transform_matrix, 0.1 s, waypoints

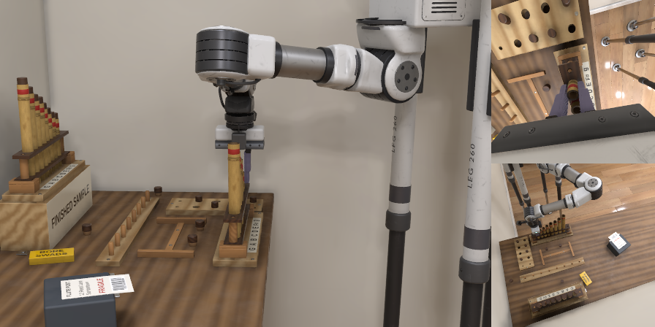R 472 -269 871, 0 -1 -100, -94 33 0, 19. Base. Camera 898 1299 1308, -26 -93 -24, -96 27 -1
matrix: -0.334 -0.943 -0.002 0.472 -0.943 0.334 -0.009 -0.269 0.010 -0.001 -1.000 0.871; gripper: 0.019
base: 0.000 0.000 0.000

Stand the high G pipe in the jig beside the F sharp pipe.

matrix: -0.337 -0.942 -0.004 0.472 -0.942 0.337 -0.009 -0.269 0.010 0.001 -1.000 0.870; gripper: 0.033
base: 0.000 -0.001 0.000
